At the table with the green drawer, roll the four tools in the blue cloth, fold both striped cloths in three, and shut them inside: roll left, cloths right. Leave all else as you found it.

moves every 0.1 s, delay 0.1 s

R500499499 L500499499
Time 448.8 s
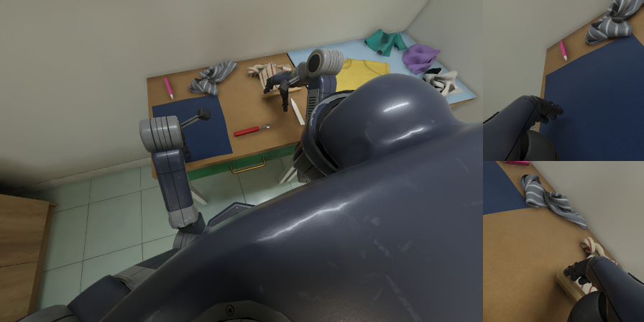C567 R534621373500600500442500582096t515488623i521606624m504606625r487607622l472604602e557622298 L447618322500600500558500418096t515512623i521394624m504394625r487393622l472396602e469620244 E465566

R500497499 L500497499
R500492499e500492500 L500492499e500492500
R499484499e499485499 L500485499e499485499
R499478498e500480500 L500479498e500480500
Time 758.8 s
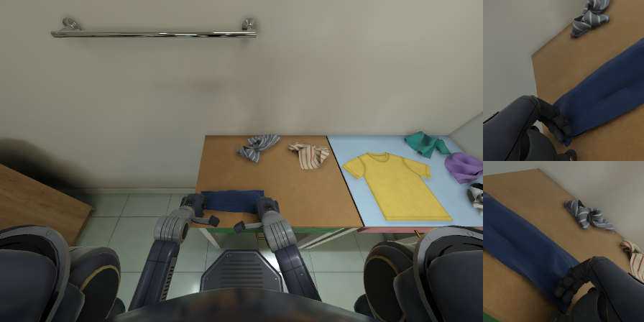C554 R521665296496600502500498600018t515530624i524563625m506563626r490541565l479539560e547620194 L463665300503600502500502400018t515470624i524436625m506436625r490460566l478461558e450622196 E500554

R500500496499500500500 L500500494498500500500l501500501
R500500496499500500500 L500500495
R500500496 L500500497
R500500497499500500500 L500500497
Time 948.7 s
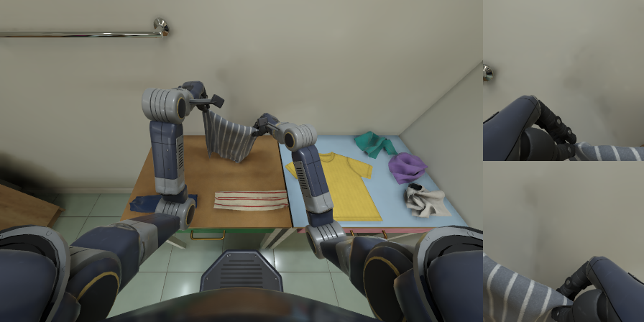C555 R514614368451583526511476596000t515536625i525548625m508549626r490543556l478541551e561628272 L468587370509590542502542409000t515462626i524450626m506450626r490457556l478458551e452619288 E500554

R507477501504502489500 L500499499500499499500
R506477500504503489500 L501499499
R505478500503503490500 L501499499501499499500
R505480500503502491500 L500499498501499498500
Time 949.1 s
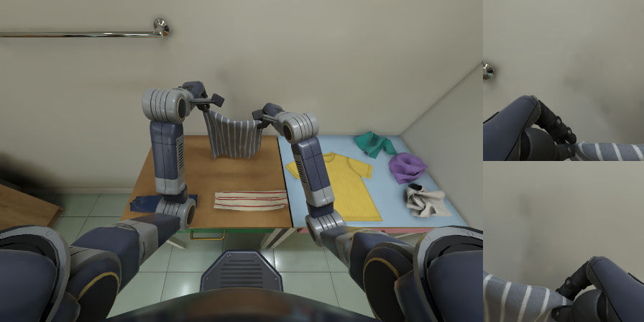C555 R518605369467588534510468594000t515536625i525548625m508549626r490543556l478541551e561624279 L468587370510590542503542409000t515462626i524450626m506450626r490457556l478458551e452619288 E500554

R504485500502501493500
R502491499501501496500 L500500499
R501496499501501498500
hold
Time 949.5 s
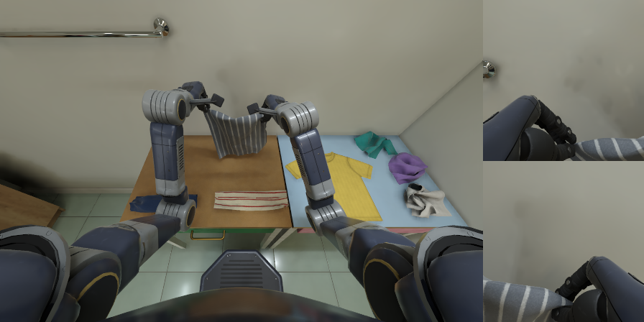C555 R520599369477590537509464593000t515536625i525548625m508549626r490543556l478541551e561621285 L469587369511590543505542410000t515462626i524450626m506450626r490457556l478458551e452620287 E500554

hold
hold
hold
hold
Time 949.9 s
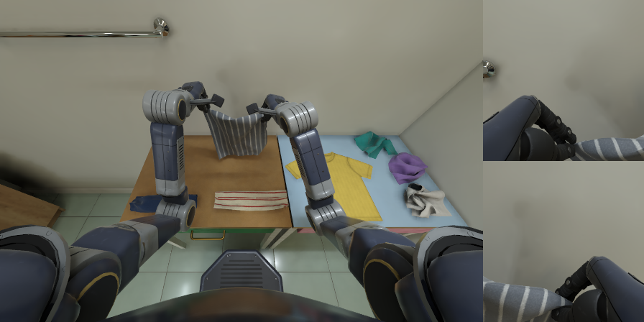C555 R520598369478590537509464593000t515536625i525548625m508549626r490543556l478541551e561621285 L469587370511590543505542410000t515462626i524450626m506450626r490457556l478458551e452620287 E500554

R500499499
hold
hold
L500499499
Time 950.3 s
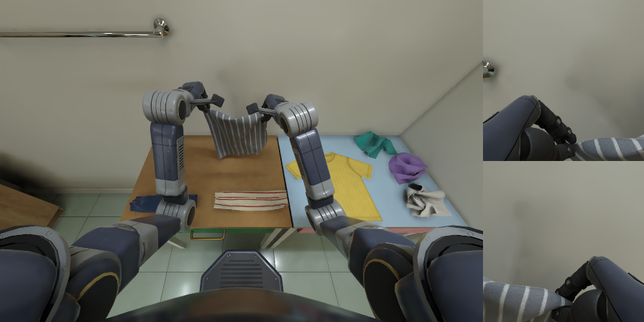C555 R520598369478590537509464593000t515536625i525548625m508549626r490543556l478541551e561621285 L469587370511590543505542410000t515462626i524450626m506450626r490457556l478458551e452620287 E500554

hold
hold
hold
hold
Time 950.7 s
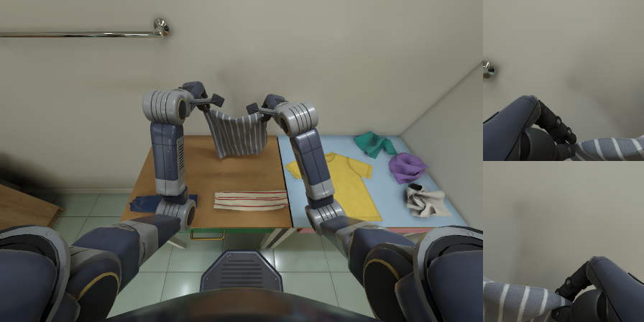C555 R520598369478590537509464593000t515536625i525548625m508549626r490543556l478541551e561621285 L469587370511590543505542410000t515462626i524450626m506450626r490457556l478458551e452620287 E500554

hold
hold
hold
hold
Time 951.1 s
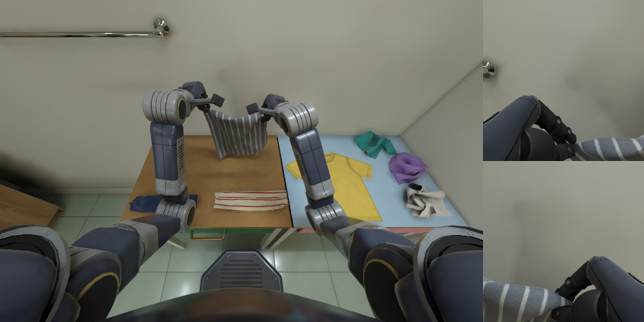C555 R520598369478590537509464593000t515536625i525548625m508549626r490543556l478541551e561621285 L469587370511590543505542410000t515462626i524450626m506450626r490457556l478458551e452620287 E500554

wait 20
R500502499 L500501499499500500500
R500505500 L500505500
R500510500500500499500 L500509501498500500500
R501514501500500498500 L500513501497500500500
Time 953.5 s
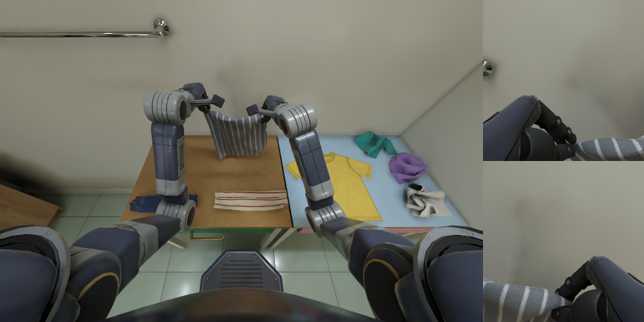C555 R520600370478590537509464593000t515536625i525548625m508549626r490543556l478541551e561621284 L469589370511590541505541409000t515462626i524450626m506450626r490457556l478458551e452620287 E500554

R501517501 L500515499497500500500
R501517499500500499500 L500515496497501500500
R501516495499499498500 L500513492497501500500
R500514492498499499500 L499512488497500500500
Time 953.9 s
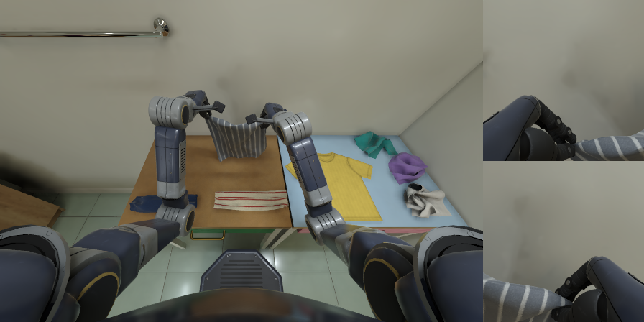C555 R521608370480591537508464593000t515536625i525548625m508549626r490543556l478541551e561624279 L469596369511592537504536407000t515462626i524450626m506450626r490457556l478458551e452622284 E500554

R500513488497500500500 L500512487496500500500
R500512486497500500500 L500511486496501500500
R500512486497499500500 L500511486497501500500
R500512485496499500500 L500511486497500500500
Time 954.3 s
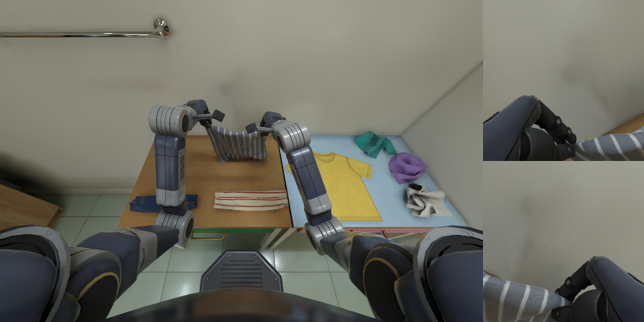C555 R521614365480592533507468594000t515536625i525548625m508549626r490543556l478541551e561627274 L469601364511594532503531405000t515462626i524450626m506450626r490457556l478458551e451624280 E500554

R500512485496499500500 L500511486496500500500
R500512486497499500500 L500511487496501500500
R500512486496499500500 L500511487496501500500
R500512486496499500500 L500512486496500500500
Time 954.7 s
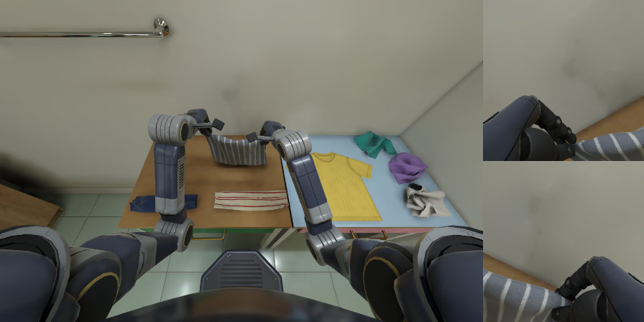C554 R521620359480594527506473596000t515536625i525548625m508549626r490543556l478541551e560629268 L469607358512596526503526403000t515462626i524450626m506450626r490457556l478458551e451627275 E500554

R500512486496499500500 L500511486497500500500
R500512485496499499500 L500512487497500500500
R500512486496499499500 L500512487496501500500
R500512486496500500500 L500511486496501500500
